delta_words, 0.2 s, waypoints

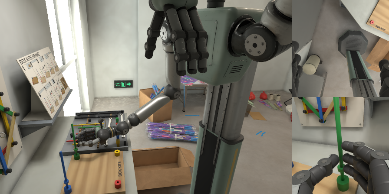R -313 561 767, -83 1 -56, -56 0 83, 4, tips 0 -11 144, 23 11 146, 0 11 147, -23 11 146. L 44 67 376, 0 100 0, -47 0 88, 126, tips 0 76 145, 23 -74 147, 0 -74 147, -23 -74 147. Base. Camera 670, 1 38 93, 100 -2 0

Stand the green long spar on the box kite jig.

R right 11 down 1 away 14 tipaway 5 cw 4 tipright 8 open 6t500496501i500502500m500502500r500502500 L away 1 tipaway 0 B500500500
